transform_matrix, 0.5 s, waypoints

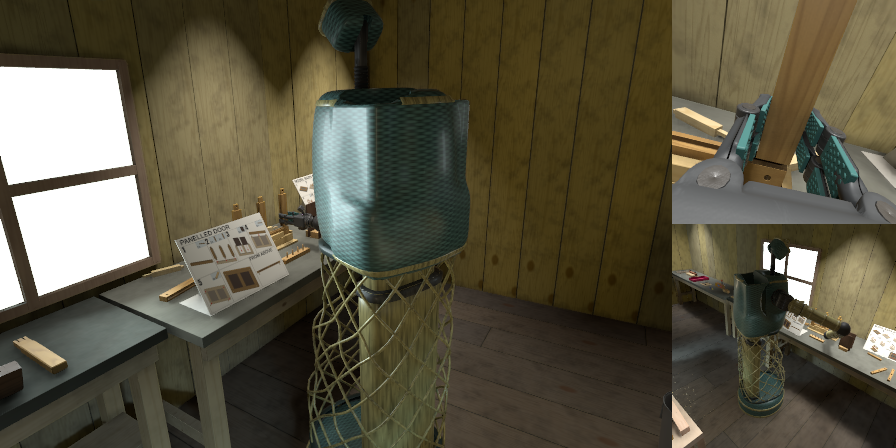R 867 -118 143, 92 38 0, 38 -92 0, 40. Base. Camera -1017 829 738, 79 -53 -29, -57 -82 -4
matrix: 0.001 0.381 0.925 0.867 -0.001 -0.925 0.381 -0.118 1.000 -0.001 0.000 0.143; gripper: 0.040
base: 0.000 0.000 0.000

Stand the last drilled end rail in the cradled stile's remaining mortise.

matrix: 0.027 0.380 0.925 0.867 0.010 -0.925 0.380 -0.118 1.000 -0.001 -0.029 0.123; gripper: 0.030
